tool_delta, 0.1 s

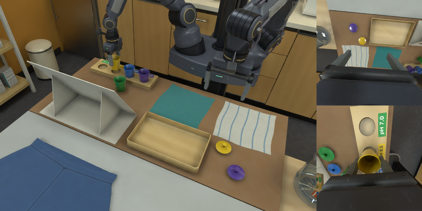R -215 730 1119, 0 100 0, 42 0 91, 60. L 231 492 598, 0 100 0, -90 0 43, 110. Base. Camera 822, 2 69 73, 100 -3 0

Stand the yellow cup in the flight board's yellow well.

R501500518500500500497 L500500500500500500500 B500500500
